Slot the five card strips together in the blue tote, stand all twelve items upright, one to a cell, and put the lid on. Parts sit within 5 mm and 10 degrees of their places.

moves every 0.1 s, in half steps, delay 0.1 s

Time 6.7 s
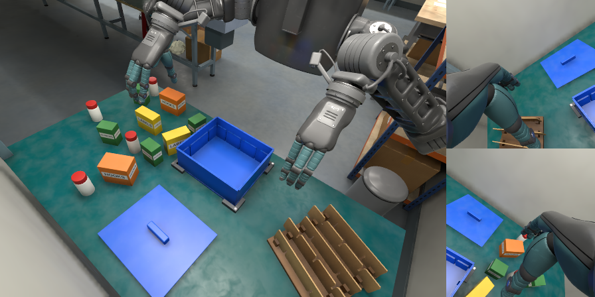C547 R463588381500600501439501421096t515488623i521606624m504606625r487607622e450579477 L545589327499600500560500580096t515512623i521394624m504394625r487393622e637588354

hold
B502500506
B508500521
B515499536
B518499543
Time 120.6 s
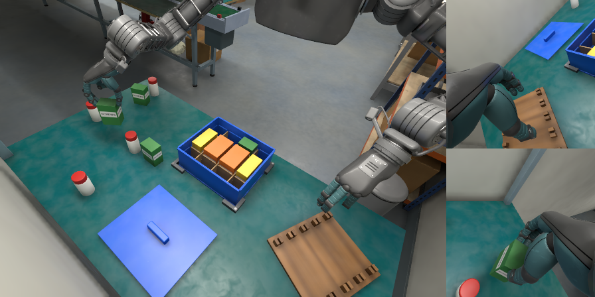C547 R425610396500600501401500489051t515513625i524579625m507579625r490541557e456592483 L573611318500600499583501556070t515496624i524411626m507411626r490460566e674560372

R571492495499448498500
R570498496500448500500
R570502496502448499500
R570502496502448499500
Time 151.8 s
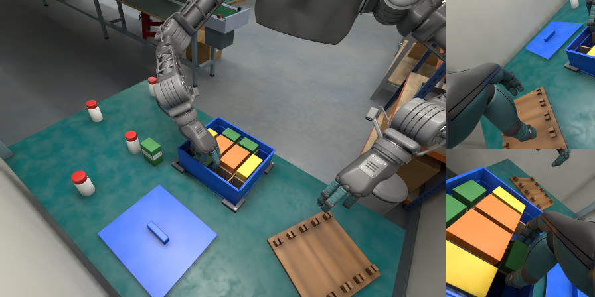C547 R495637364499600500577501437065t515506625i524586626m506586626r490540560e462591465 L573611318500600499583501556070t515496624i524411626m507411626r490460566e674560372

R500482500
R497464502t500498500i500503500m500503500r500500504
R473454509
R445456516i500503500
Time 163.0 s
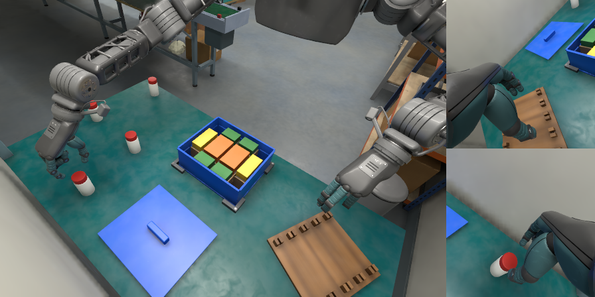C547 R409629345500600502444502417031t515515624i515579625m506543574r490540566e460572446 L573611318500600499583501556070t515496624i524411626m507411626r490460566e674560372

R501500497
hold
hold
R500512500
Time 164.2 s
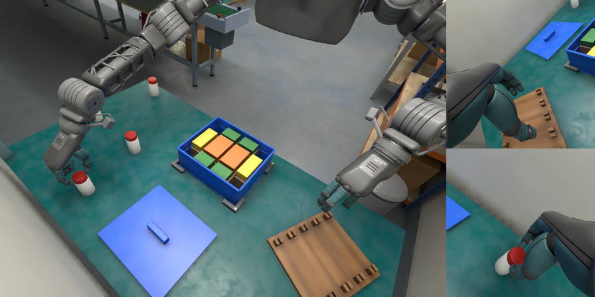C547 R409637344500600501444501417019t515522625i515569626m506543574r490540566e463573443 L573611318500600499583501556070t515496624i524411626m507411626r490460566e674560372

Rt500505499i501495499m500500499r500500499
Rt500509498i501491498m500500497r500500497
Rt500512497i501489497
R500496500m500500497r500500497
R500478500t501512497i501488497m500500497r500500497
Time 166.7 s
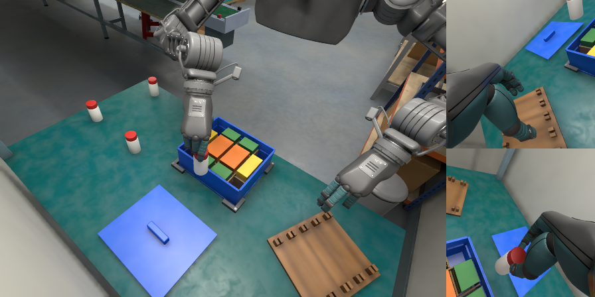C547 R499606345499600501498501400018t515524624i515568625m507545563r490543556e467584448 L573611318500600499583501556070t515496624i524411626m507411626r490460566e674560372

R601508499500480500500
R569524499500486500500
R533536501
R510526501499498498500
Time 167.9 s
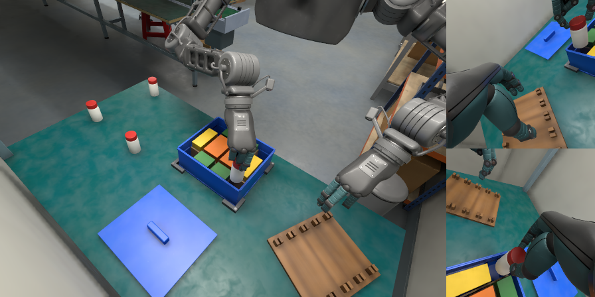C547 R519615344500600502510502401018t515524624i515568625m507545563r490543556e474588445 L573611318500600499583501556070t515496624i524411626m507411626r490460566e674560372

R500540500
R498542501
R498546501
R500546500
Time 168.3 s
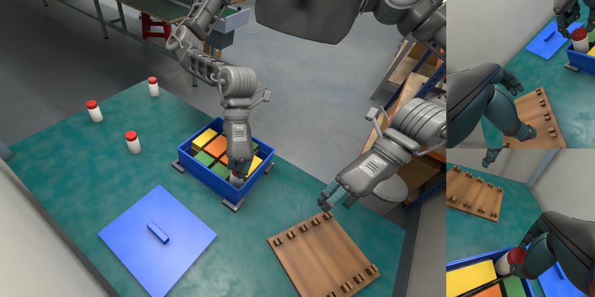C547 R519625345500600502510502401018t515524624i515568625m507545563r490543556e475590448 L573611318500600499583501556070t515496624i524411626m507411626r490460566e674560372

R500542500
R500536500
R500528500
R500522500t500509498i501491498
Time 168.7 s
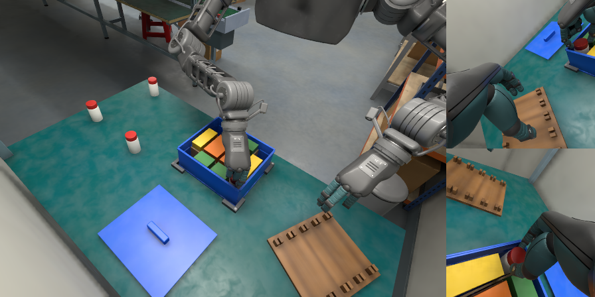C547 R519633345500600502510502401018t515524624i515568625m507545563r490543556e476592449 L573611318500600499583501556070t515496624i524411626m507411626r490460566e674560372

R500516500t500503500i501497500
R500508500t500499500i500501500
R500504500t500497500i500503500
Rt500497500i500504500
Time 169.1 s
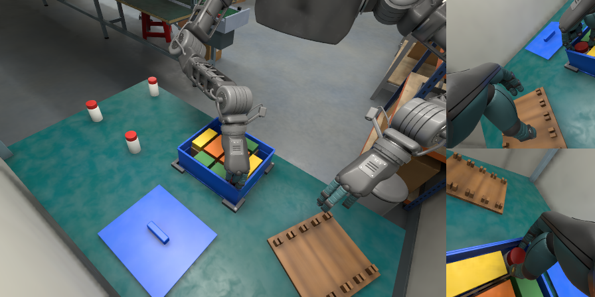C547 R519635345500600501510501401021t515521625i515569625m507545563r490543556e476593450 L573611318500600499583501556070t515496624i524411626m507411626r490460566e674560372

hold
hold
Ri500505500
R500498500i499506500
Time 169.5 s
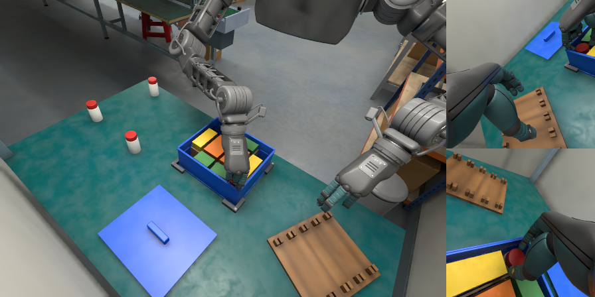C547 R518635345500600501510501401022t515520625i515569625m507545563r490543556e476593450 L573611318500600499583501556070t515496624i524411626m507411626r490460566e674560372

R500478500
R493460511501496502500t500494500i500512501m500499503r500499502
R471462542501486502500t500495499m500499507r500499505
R451476575500476500500i501504500m500498507r500499505
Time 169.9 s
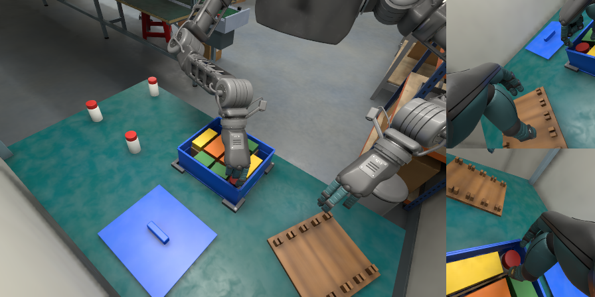C547 R516628348499600501515501401031t515516625i514580626m507544566r490542558e472592452 L573611318500600499583501556070t515496624i524411626m507411626r490460566e674560372

R439492591502472499500t500499500i500499500m500499507r500499506
R439498594502470499500i500498500m500500505r500499505
R440502593500470500500r500499504e433476592
R439502594500470500500
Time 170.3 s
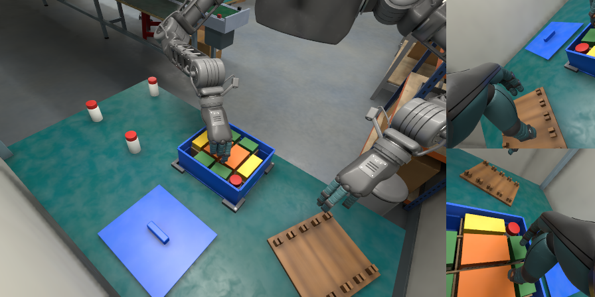C547 R503627368499600501536501407032t515515625i515579626m507543573r490541565e457589472 L573611318500600499583501556070t515496624i524411626m507411626r490460566e674560372

R437502595502470499500
R439502594502470499500r500500501
R439502591502470499500m500500501
R440502593502470499500
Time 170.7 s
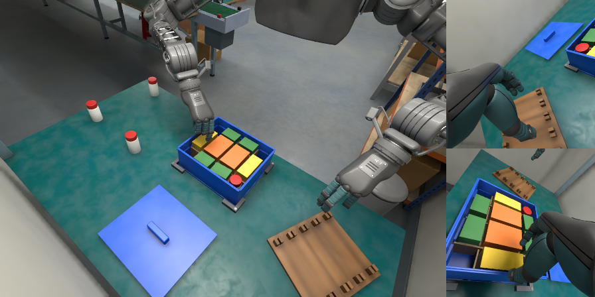C547 R490627389499600501556502417032t515515625i515579626m507543574r490540566e447580492 L573611318500600499583501556070t515496624i524411626m507411626r490460566e674560372

R438502592500470500500
R438504592500470500500
R439502594502470499500
R439502591502470499500
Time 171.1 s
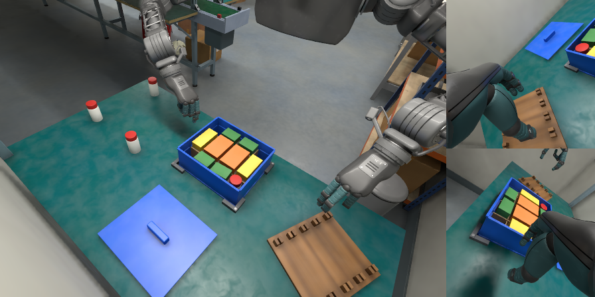C547 R475628412499600501575501434032t515515625i515579626m507543574r490540566e442568511 L573611318500600499583501556070t515496624i524411626m507411626r490460566e674560372

R439502591502470499500
R438502592500470500500
R439502594500470500500
R439502594502470499500
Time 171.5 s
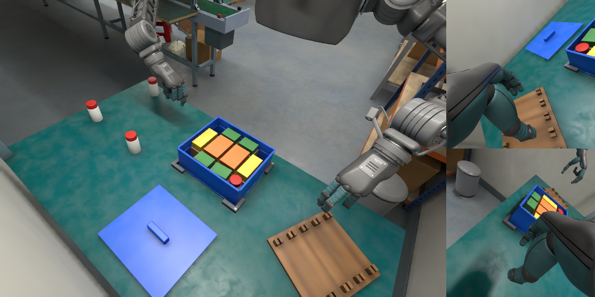C547 R463628430499600500587501450032t515515625i515579626m507543574r490540566e442553523 L573611318500600499583501556070t515496624i524411626m507411626r490460566e674560372

R439502591502470499500
R439504591500470500500
R440504593500470500500
R439502594501470502500
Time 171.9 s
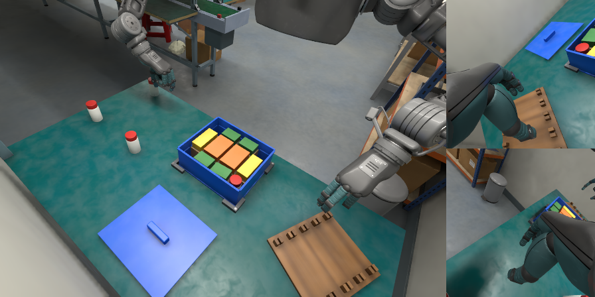C547 R449628450500600500595500470032t515515625i515579626m507543574r490540566e443539530 L573611318500600499583501556070t515496624i524411626m507411626r490460566e674560372

R440502593501470502500
R444502583500472500500
R458502566502478499500
R471502545502484499500
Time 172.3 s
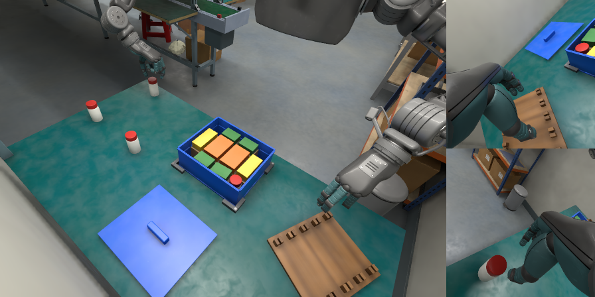C547 R437628469500600500600500491032t515515625i515579626m507543574r490540566e445531532 L573611318500600499583501556070t515496624i524411626m507411626r490460566e674560372

R487502521
R496500505
hold
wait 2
R502516499
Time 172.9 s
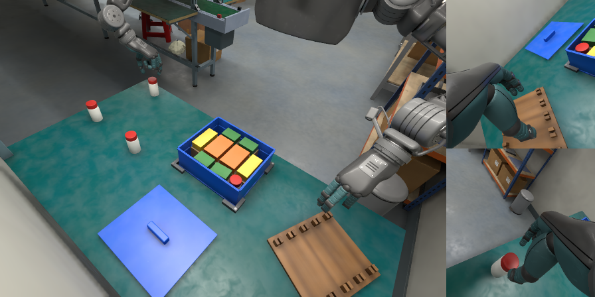C547 R436629471500600500600500493032t515515625i515579626m507543574r490540566e445530532 L573611318500600499583501556070t515496624i524411626m507411626r490460566e674560372

R502530499t500505500i500495500
R502534499
R499532498t500505500i500494500
R500522500t500505500i500494500
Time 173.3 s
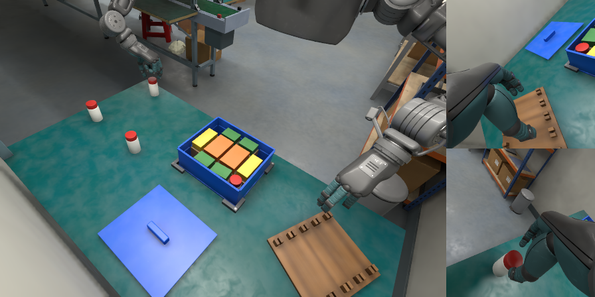C547 R436634470500600500600500493026t515519625i515575626m507543574r490540566e444536531 L573611318500600499583501556070t515496624i524411626m507411626r490460566e674560372

R500512500t500504500i500494500
Rt500505500i500494500
Rt500505500i500497500
Rt500504499i500496499m500500499
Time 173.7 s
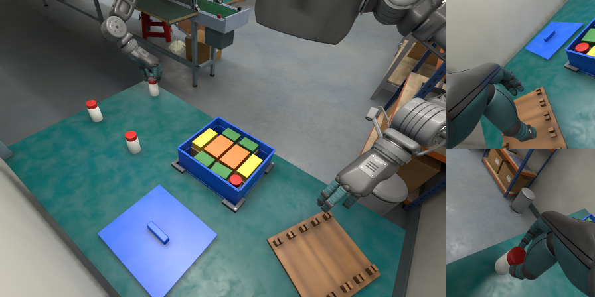C547 R436637470500600500600500493018t515523625i515569626m507544574r490540566e444537531 L573611318500600499583501556070t515496624i524411626m507411626r490460566e674560372

Rt500508498i501491498m500500498r500500498
R500498500t501511497i502487497m500500497r500500497
R500480500m500500497
R500458500t501513497i502487497m500500497r500500497
R503432494500502500500m500500497r500500497
R507412484500506500500m500500497
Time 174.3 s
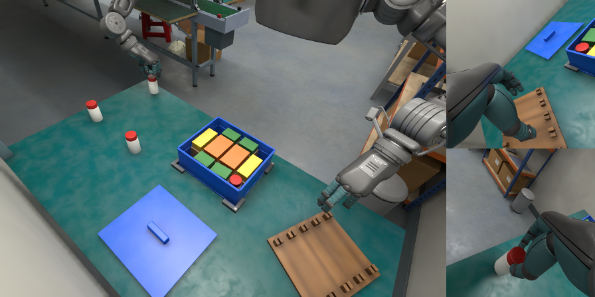C547 R436631470500600501600500493018t515523624i515568626m507544570r490541562e445530532 L573611318500600499583501556070t515496624i524411626m507411626r490460566e674560372

R515406470500512500500m500500497r500500497
R522414455500520500500
R530432436500526500500m500500497r500501497
R538448422499530498500
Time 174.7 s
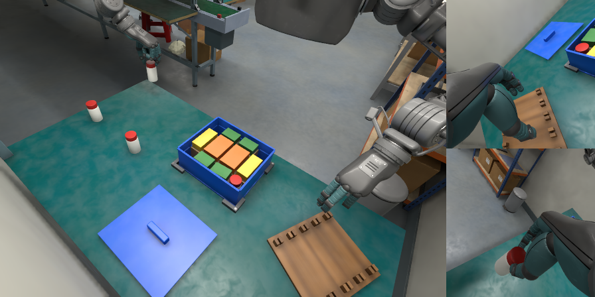C547 R440612462499600501598501481018t515523624i515568626m507544567r490541559e447523534 L573611318500600499583501556070t515496624i524411626m507411626r490460566e674560372

R545468414499534498500m500500497r500501498
R544482409500538500500
R546494408500538500500
R546498408497538499500m500501499r499501499
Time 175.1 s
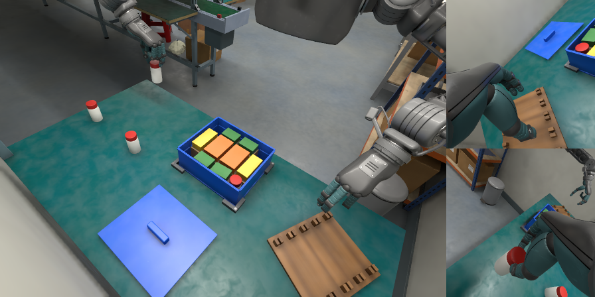C547 R449605443499600501590501456018t515523624i515568626m507544564r490542557e445531531 L573611318500600499583501556070t515496624i524411626m507411626r490460566e674560372

R545500407497540499500
R545500407499540498500
R545500407499538498500
R545500407498538501500e492584447
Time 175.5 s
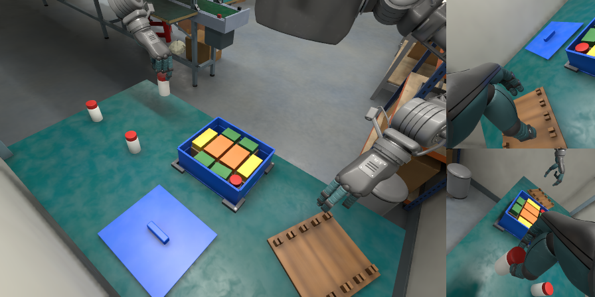C547 R459606423500600501574501432018t515523624i515568626m507545563r489543556e442550523 L573611318500600499583501556070t515496624i524411626m507411626r490460566e674560372

R546500408498538501500
R546500408500538500500
R546502408500540500500
R545500407500540500500
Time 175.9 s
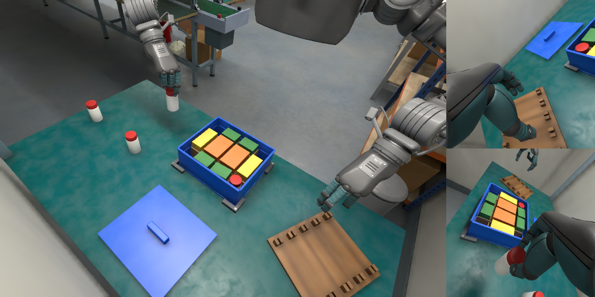C547 R469606403500600501552501414018t515523624i515568626m507545563r489543556e441567507 L573611318500600499583501556070t515496624i524411626m507411626r490460566e674560372

R545500407500538500500
R544502409498538501500
R544506412498538501500
R541514419500534500500
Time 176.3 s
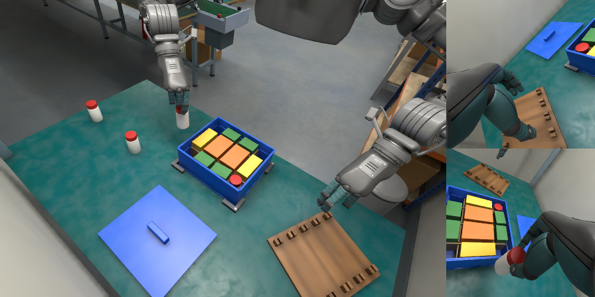C547 R479606382500600501525501403018t515523624i515568626m507545563r489543556e446578486 L573611318500600499583501556070t515496624i524411626m507411626r490460566e674560372

R526526445500524500500
R511534475498512501500
R502526496
hold
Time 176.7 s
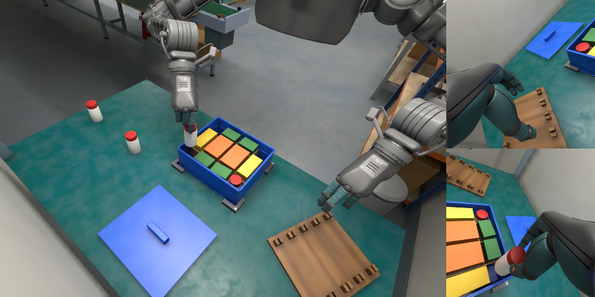C547 R484612372500600501510501401018t515523624i515568626m507545563r489543556e450583478 L573611318500600499583501556070t515496624i524411626m507411626r490460566e674560372

R500500500
hold
R498502501
R500506500
